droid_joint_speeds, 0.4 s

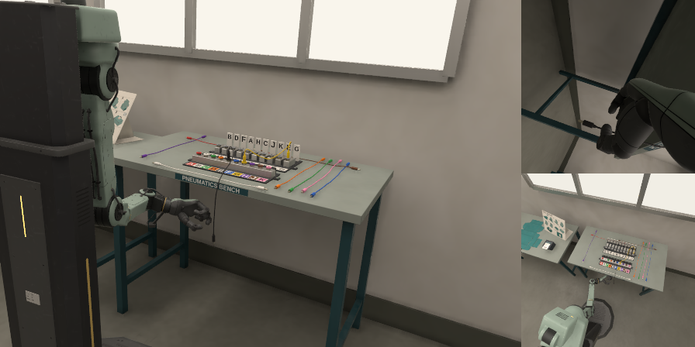R joints -13 -2 83 -77 -74 21, 509 -149 670, -18 -91 -37, 97 -22 5, 14, tips 22 33 129, 23 80 130, 8 53 89, -13 48 80. Torso joints 550. Base. Camera -867 -839 1400, 90 31 -31, 35 -94 7

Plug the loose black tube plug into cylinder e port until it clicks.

[0.05, 0.00, -0.06, -0.02, 0.06, 0.06, 0.88, 0.000, 0.000, 0.000, 0.000, 0.000, 0.000, 0.000, 0.000, 0.000, 0.000, 0.000, 0.000, 0.000, 0.000, 0.000, 0.000]
